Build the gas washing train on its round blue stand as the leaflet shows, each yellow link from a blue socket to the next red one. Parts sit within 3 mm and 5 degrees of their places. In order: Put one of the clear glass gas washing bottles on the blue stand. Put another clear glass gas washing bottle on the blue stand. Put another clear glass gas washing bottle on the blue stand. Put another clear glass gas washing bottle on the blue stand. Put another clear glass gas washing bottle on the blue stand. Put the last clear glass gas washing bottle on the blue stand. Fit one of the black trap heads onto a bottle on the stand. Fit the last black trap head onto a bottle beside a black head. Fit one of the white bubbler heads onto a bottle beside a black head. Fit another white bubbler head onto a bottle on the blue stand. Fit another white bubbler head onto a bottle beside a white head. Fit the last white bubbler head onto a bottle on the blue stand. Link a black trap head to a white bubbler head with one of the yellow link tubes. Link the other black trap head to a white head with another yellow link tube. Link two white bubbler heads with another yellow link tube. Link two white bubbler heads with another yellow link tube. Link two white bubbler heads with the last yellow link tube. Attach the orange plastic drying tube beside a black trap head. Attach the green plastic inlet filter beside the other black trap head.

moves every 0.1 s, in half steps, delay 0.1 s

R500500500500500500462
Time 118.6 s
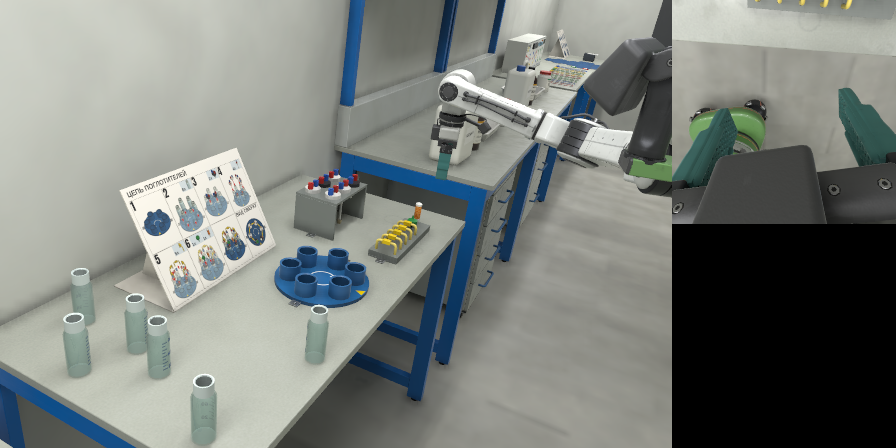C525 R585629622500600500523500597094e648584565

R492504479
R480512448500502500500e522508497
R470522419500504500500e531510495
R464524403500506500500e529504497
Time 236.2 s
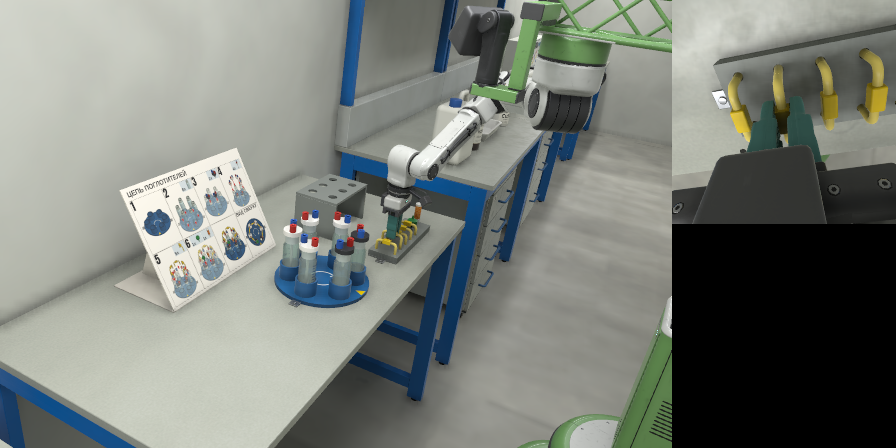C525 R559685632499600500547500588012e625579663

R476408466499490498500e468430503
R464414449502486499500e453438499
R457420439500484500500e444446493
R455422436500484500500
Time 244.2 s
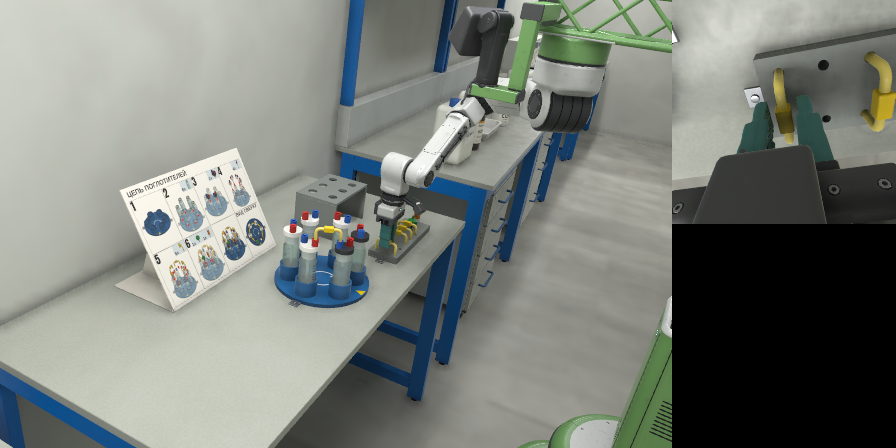C525 R555688623500600500546500589020e615582662

hold
hold
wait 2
R500476500
R500450500500502500500
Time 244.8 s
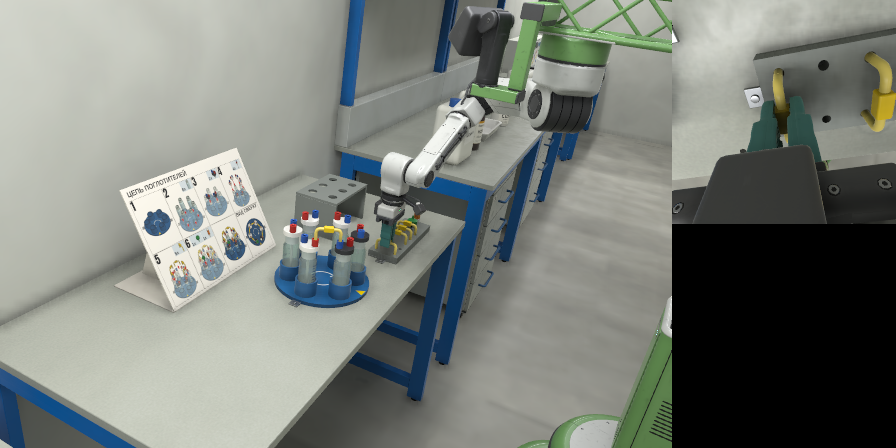C525 R555688623500600500546500589012e615582662

R498420497500506500500
R494402492500512500500e502430506
R482396481500520500500e492428503
R469400466500526500500
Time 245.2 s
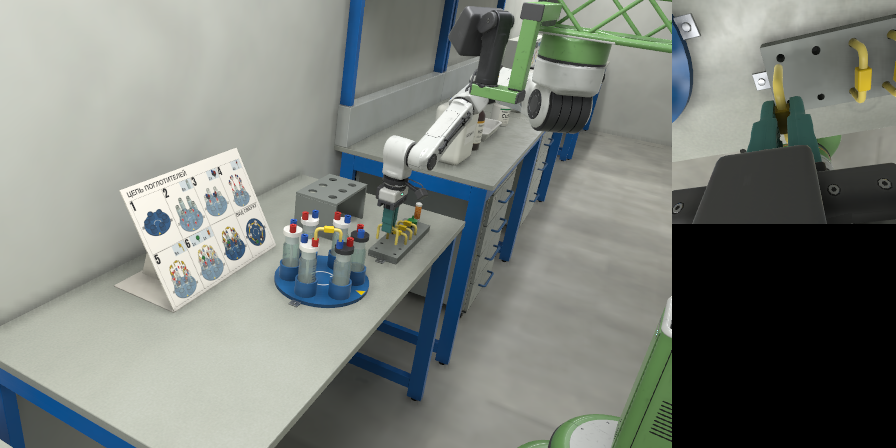C525 R554673622500600500550500586012e616572663

R454412449499530498500
R444422437499530498500e434464486
R437432432500530500500e422468479
R435436428500530500500
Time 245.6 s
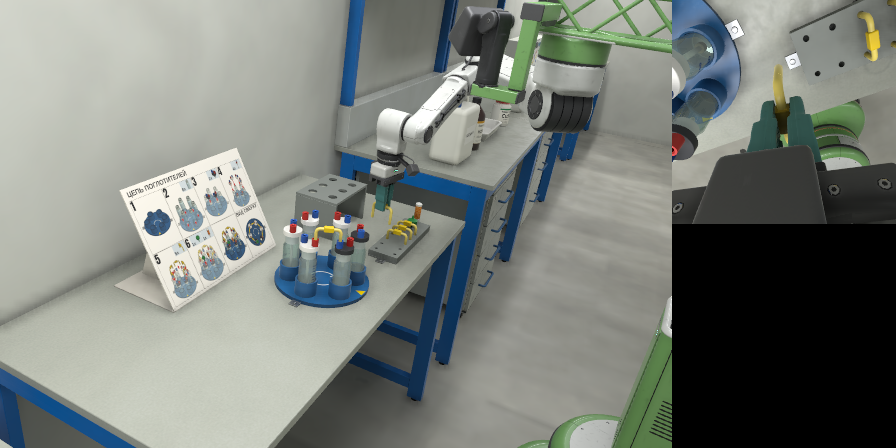C525 R547656614500600500565500576012e608562661

R433444425500530500500
R433454429500530500500
R448486444500524500500e431502468
R465514461498514501500e451512476
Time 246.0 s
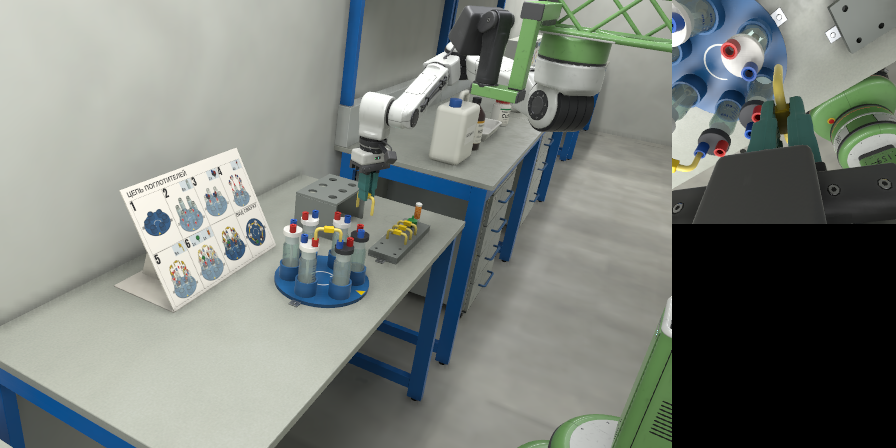C525 R532643598500600500581499558012e591559655

R483518480498506501500e478514489
hold
hold
hold
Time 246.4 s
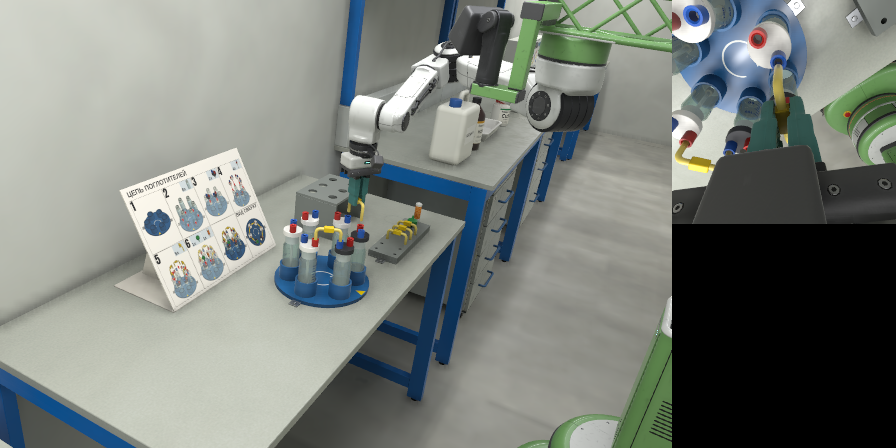C525 R527645592500600500585500553012e584561652

R500500500
R500502500
R500508500
R500510500
R500512500
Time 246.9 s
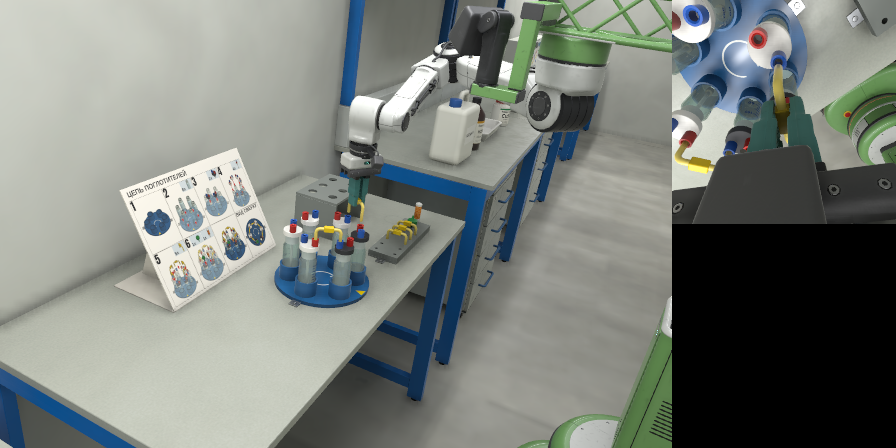C525 R527645592500600500585500553012e584561652

R500510500
R500512500
R500510500
R500512500
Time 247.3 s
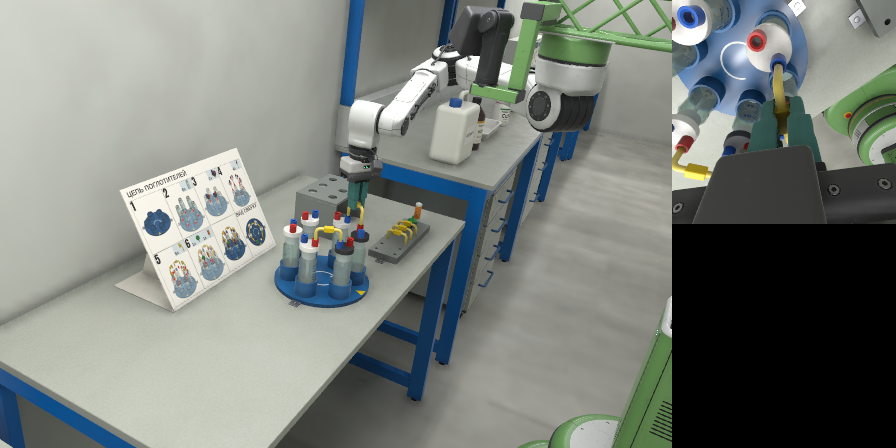C525 R527648592500600500585500553012e584563652

R500512500
R500512500
R500510500
R500510500
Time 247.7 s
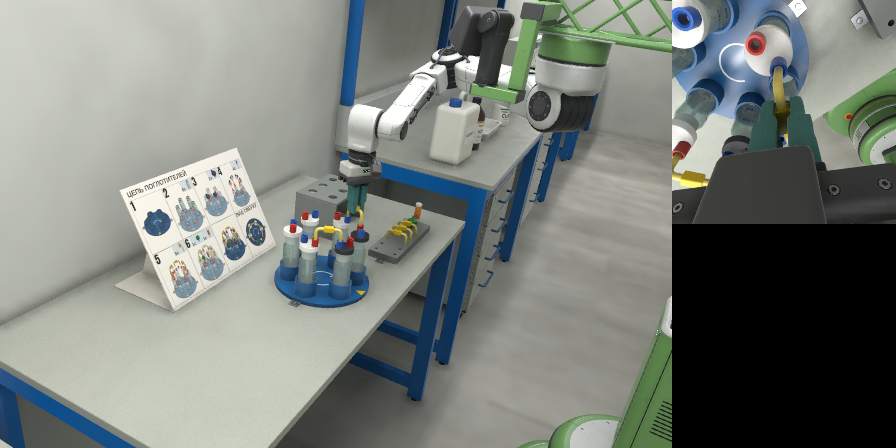C525 R527650592500600500585500553012e584565652

R500510500
hold
R502502499
hold
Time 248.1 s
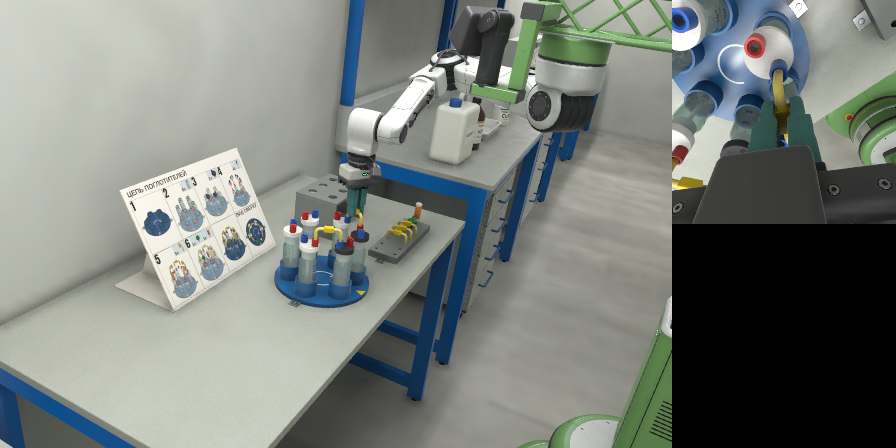C525 R527653592500600500585500553012e584566651

hold
R500502500500500500515
R500504500
R500502500
R500500500
R500496500
R502488499500500500504
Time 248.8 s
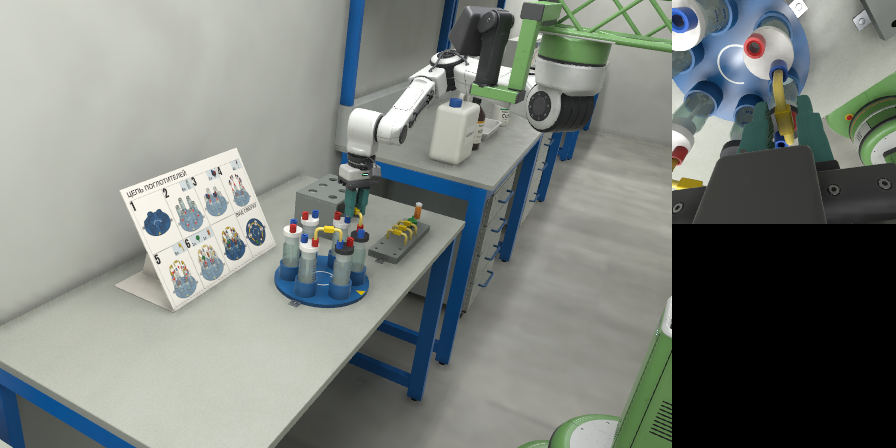C525 R527653592500600500585500553027e584566651

R500464500e504472502
R503442505500498500500e510454503
R520446525501492502500
R540466550500486500500
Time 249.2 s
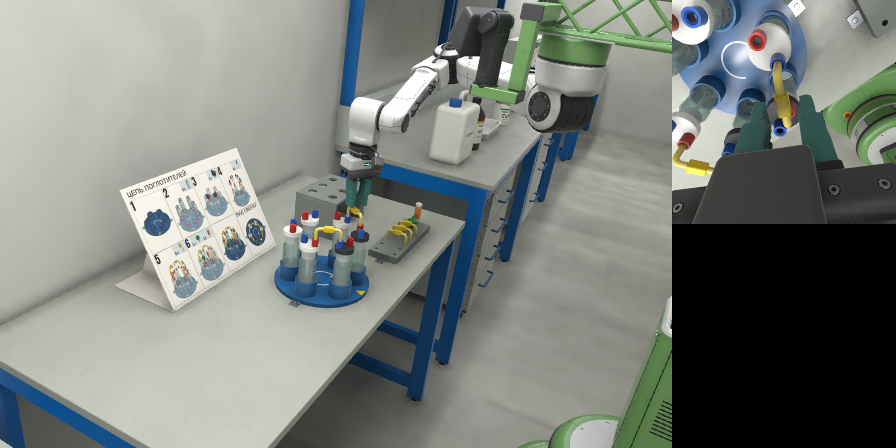C525 R528644593500600500584500554028e585561652

R556500569500482500500
R562528578500478500500e583500532
R565548582500476500500
R565552582502476499500
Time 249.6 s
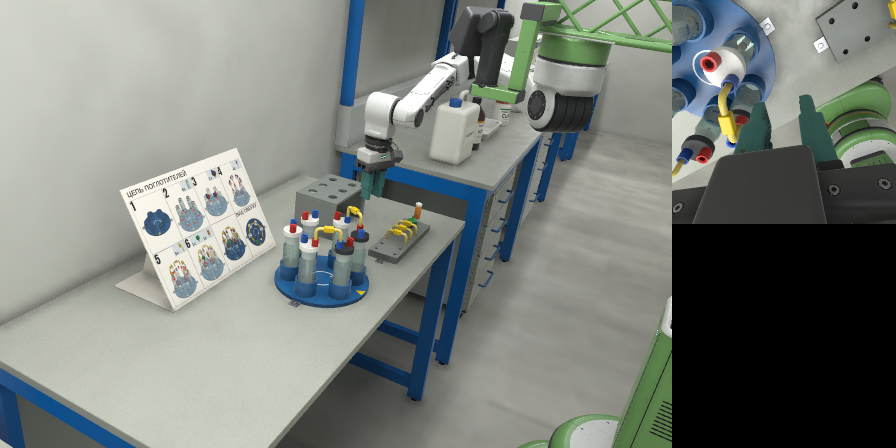C525 R539646608500600500576500565028e599558659

R562556578500476500500
R562556578500476500500e578514514
R562558578500476500500e576510510
R560562575502476499500e566514507
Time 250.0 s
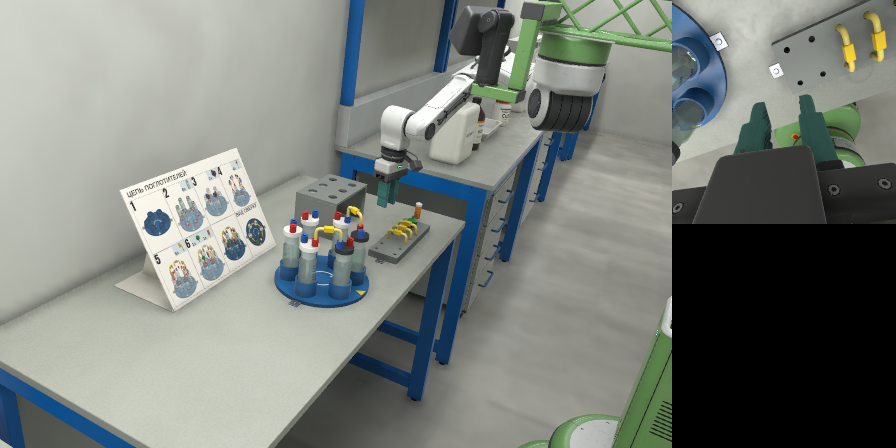C525 R552658624500600500564500577028e617562663

R554570570502476499500e555526505
R548576562500478500500e543532502
R535578544500482500500
R523570526500486500500
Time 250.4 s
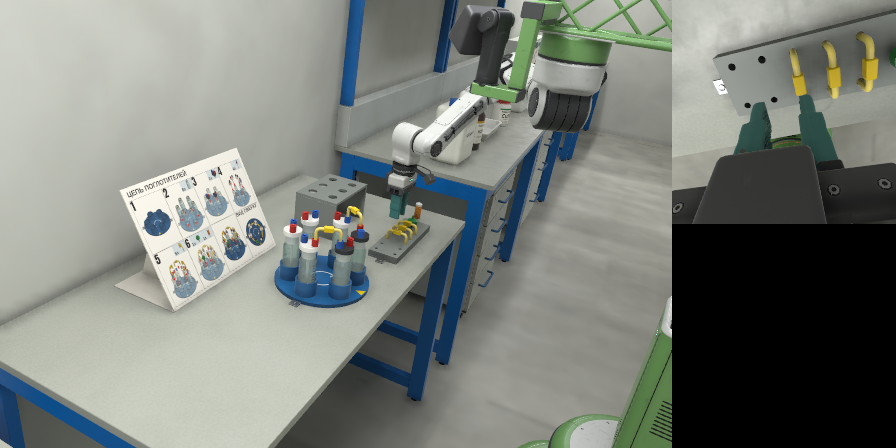C525 R562673638500600500550500587028e629566664

R510542510
R502514503
hold
hold
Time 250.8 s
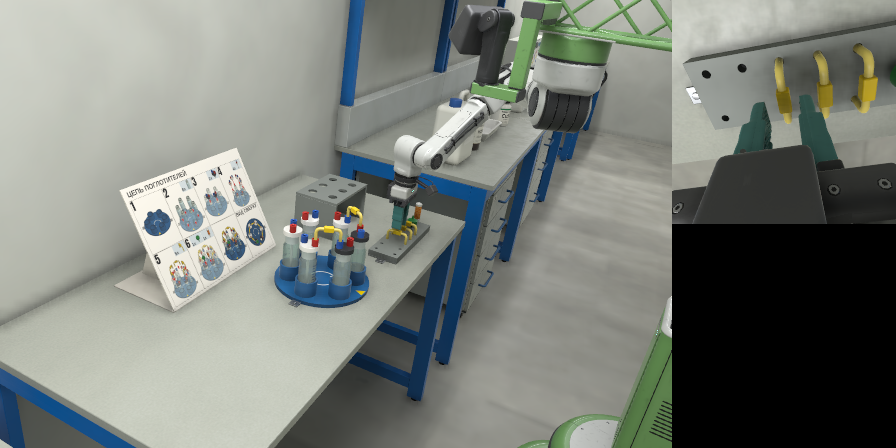C525 R564680641500600500546500589028e631573664

hold
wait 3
R500522500
R500542500500502500480e502544496
R500542500e507546495
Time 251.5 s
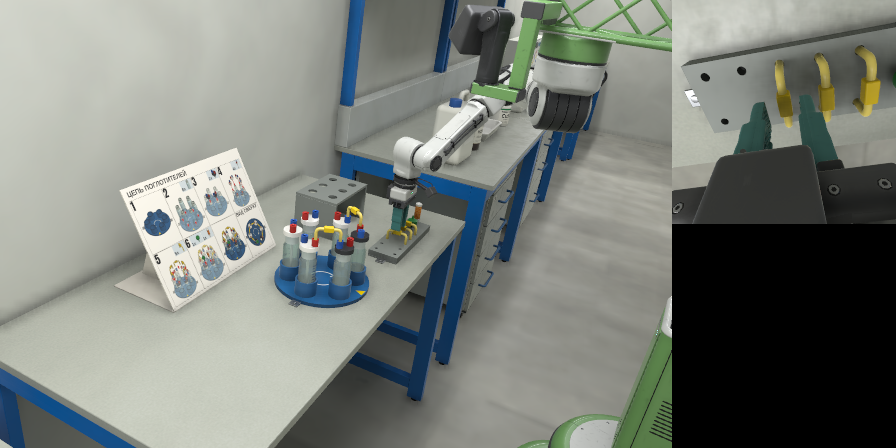C525 R564683641500600500546500589028e631574664

R500524500
R502510499
hold
hold
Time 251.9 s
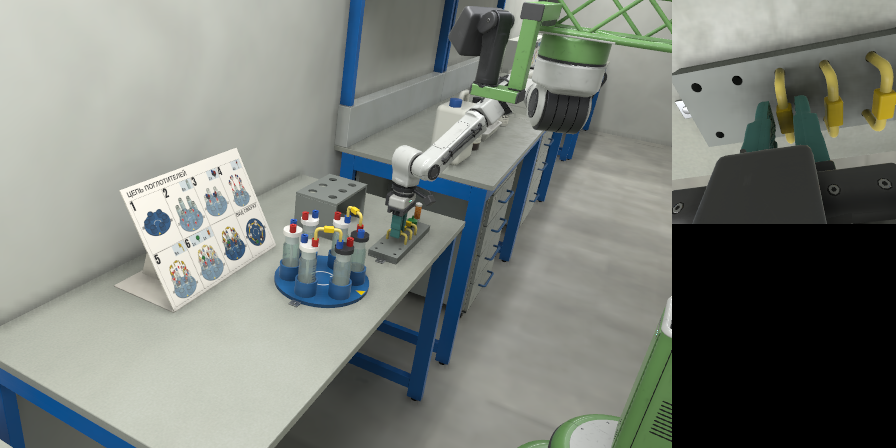C525 R564688640500600500547500588016e631580663

hold
hold
R500498500500500500496
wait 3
R500478500
R499454498
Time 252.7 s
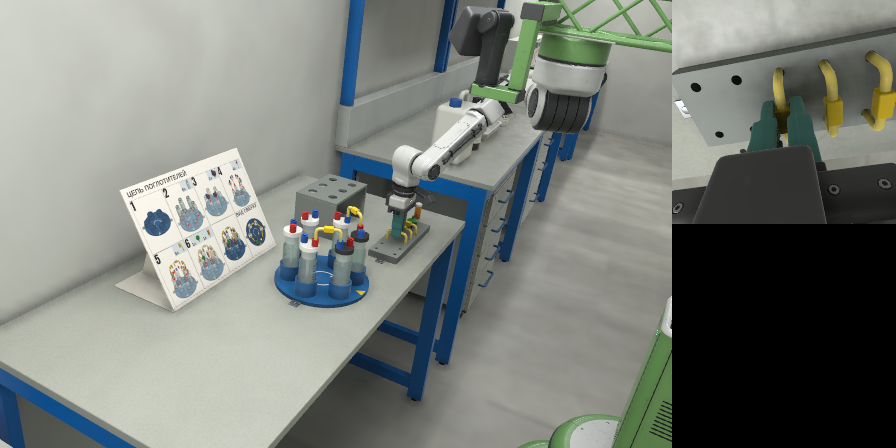C525 R564688640500600500547500588012e631580663

R491428494500498500500
R481416487500494500500e486438505
R460418472500488500500e462440505
R440428459500482500500
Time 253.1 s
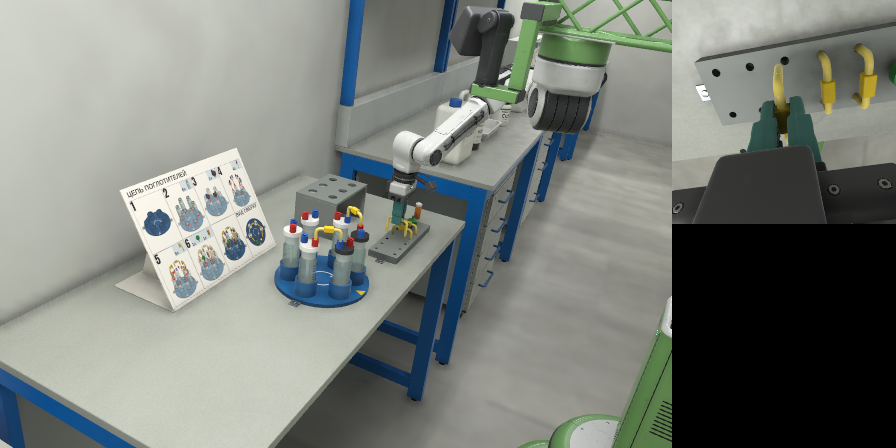C525 R563677640500600500546500589012e631571664

R427438449500478500500
R423442446500478500500e417468490
R422448445500478500500e411468484
R419450444500478500500
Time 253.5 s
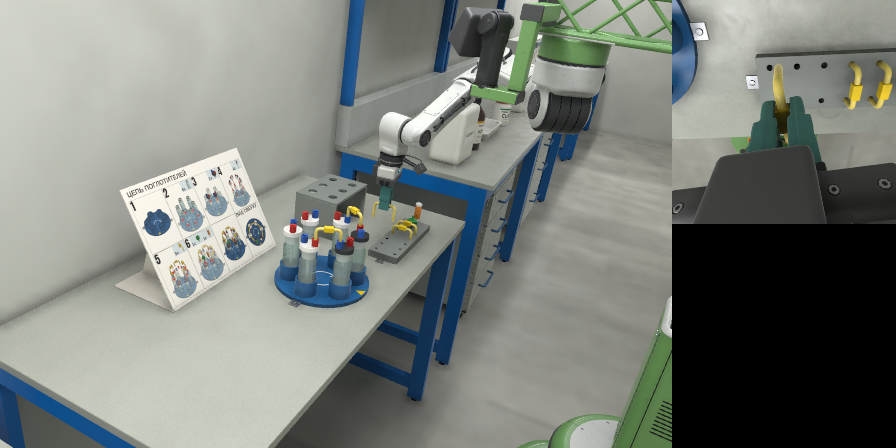C525 R550663631500600500534500594012e617563663

R419450444500478500500
R420450446500478500500
R420450446498478501500e422476469
R419452444498478501500
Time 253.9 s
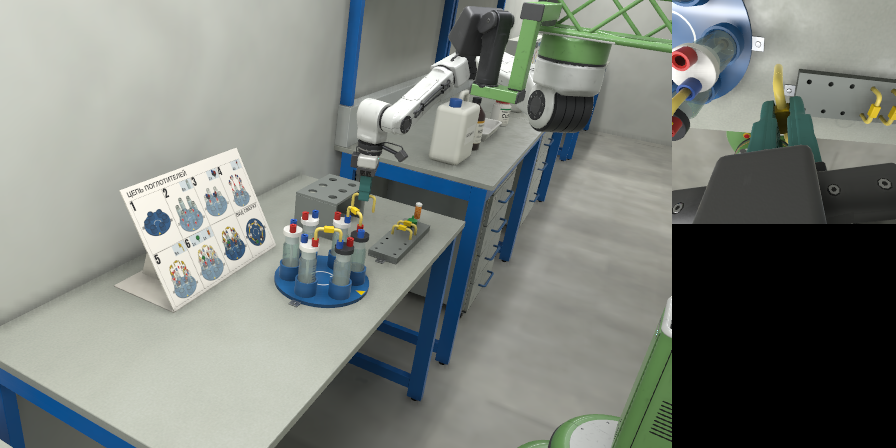C525 R534652619500600500519500598012e600558658

R417458441500480500500
R419470444500480500500
R435494456500484500500e435504463
R455514468500490500500
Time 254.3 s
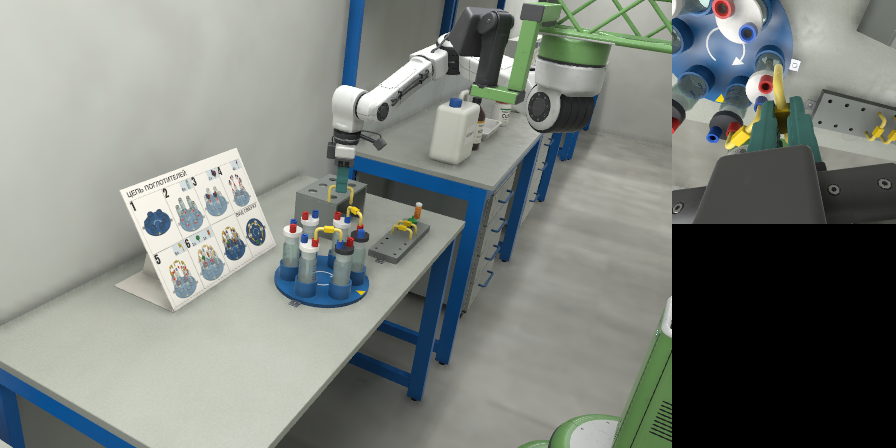C525 R515643606500600500502500600012e583555650

R479516483
R492508496501498502500
hold
hold
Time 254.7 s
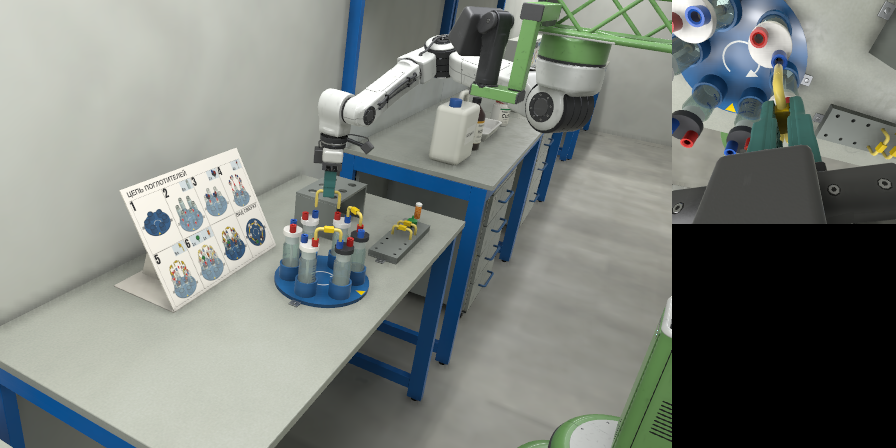C525 R509645602500600500497500600012e577557646

hold
R502504499
R502508499
R500512500
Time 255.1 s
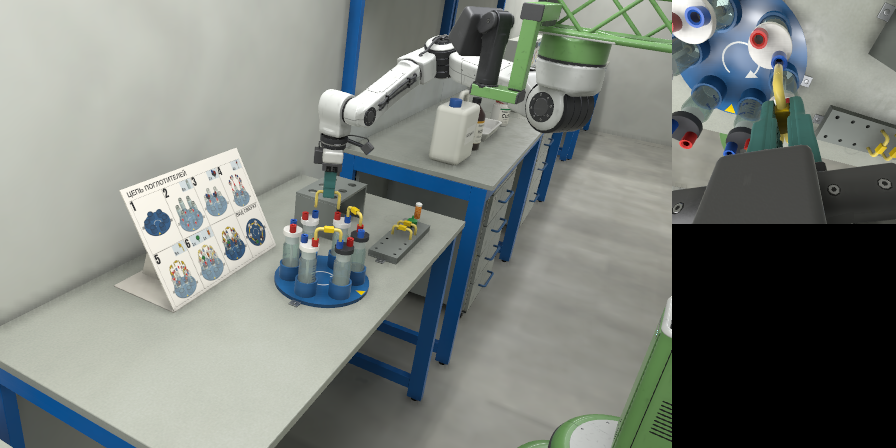C525 R509645602500600500497500600012e577557646

R500512500
R500512500
R500510500
R500510500
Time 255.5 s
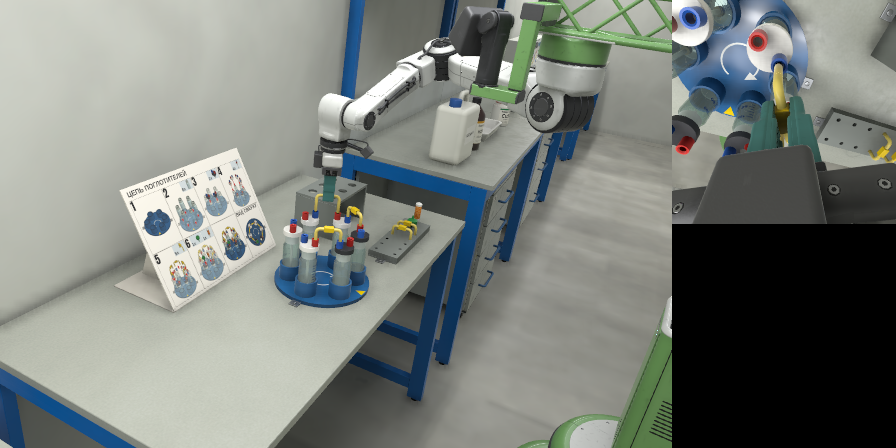C525 R509648602500600500497500600012e576559646

R500510500
R500512500
R500512500
R502512499
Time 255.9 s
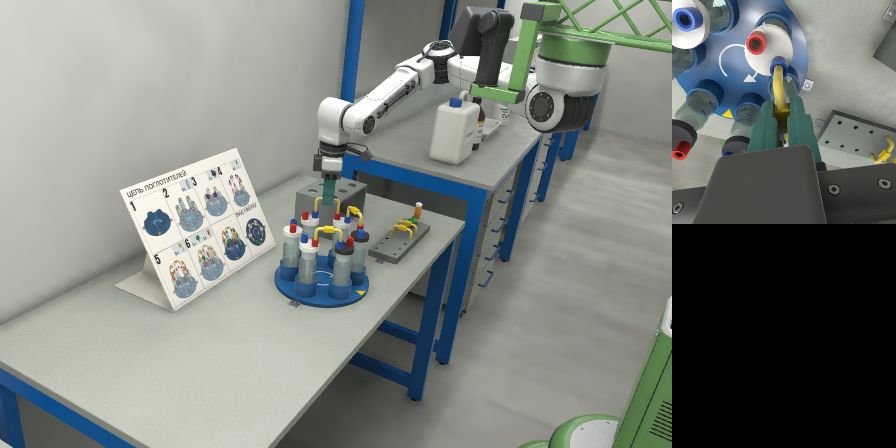C525 R509650602500600500497500600012e576561646

R502510499
R500508500
R500504500
hold
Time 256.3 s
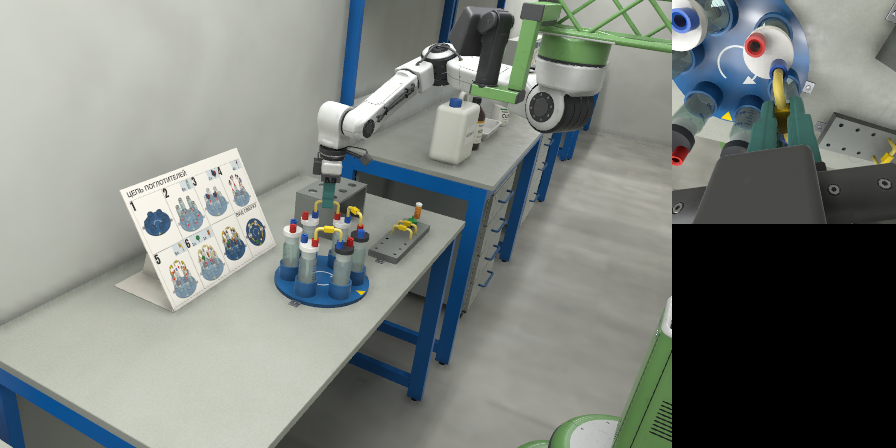C525 R509653602500600500497500600012e576562646

hold
R500502500500502500515
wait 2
R502500499
R500496500
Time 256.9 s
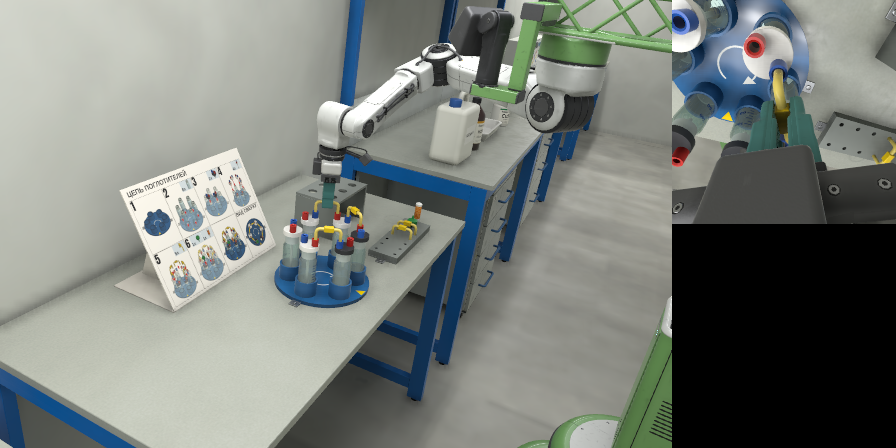C525 R509653602500600500498500600016e576563646

R501488502500500500503
R501464502e507472503
R505440504e513456505
R527438520500506500500e534452517
